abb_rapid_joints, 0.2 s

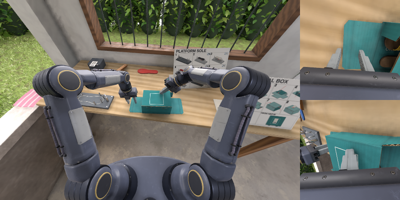R joints -1 42 -3 80 29 59 -14, 562 -84 91, 4 68 -73, -3 -73 -68, 0. L joints -7 42 3 87 -18 55 17, 525 126 32, -1 -13 -99, -5 -99 13, 42. Torso joints 405. Base. Head 0 51. Camera 48 -1 634, 63 0 -77, 0 -100 0
T_ROB_R: MoveAbsJ [-1.4,42.2,-3.1,79.7,29.1,59.4,-13.8], vmax, fine, tool0;
T_ROB_R: g_MoveTo 0.0;
T_ROB_L: MoveAbsJ [-6.5,42.0,3.1,86.6,-17.9,55.1,17.0], vmax, fine, tool0;
T_ROB_L: g_MoveTo 42.0;
Set_torso [405.2];
Set_base [0.0,0.0,0.0];
Set_head [-0.2,50.6];

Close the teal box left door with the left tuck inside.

T_ROB_R: MoveAbsJ [-1.6,42.8,-3.4,79.8,28.7,58.8,-13.7], vmax, fine, tool0;
T_ROB_R: g_MoveTo 0.1;
T_ROB_L: MoveAbsJ [-6.6,42.1,3.0,86.5,-18.1,55.2,17.1], vmax, fine, tool0;
Set_base [0.0,0.1,0.0];
Set_head [-0.4,50.6];
